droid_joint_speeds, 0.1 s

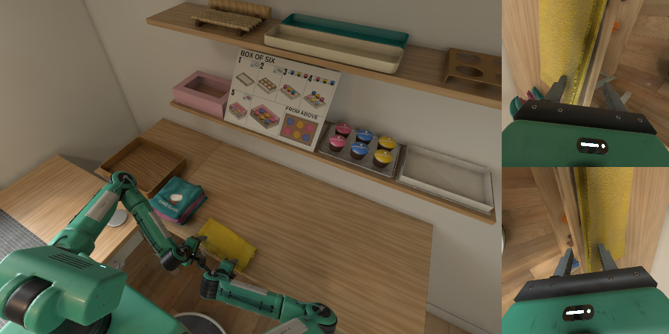R joints 57 33 -101 132 10 -96 11, 432 -87 5, 65 1 -76, 76 0 65, 48. L joints 74 29 -118 130 16 -90 26, 446 93 -3, 65 0 -76, -76 -1 -65, 72. Torso joints 680. Base. Camera 129 -342 1091, 58 32 -75, 48 -88 0

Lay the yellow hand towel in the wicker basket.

[0.00, 0.00, 0.00, 0.01, 0.00, -0.01, 0.00, 0.59, 0.00, 0.00, 0.01, 0.04, 0.01, -0.05, 0.01, 0.41, 0.000, 0.000, 0.000, 0.00]
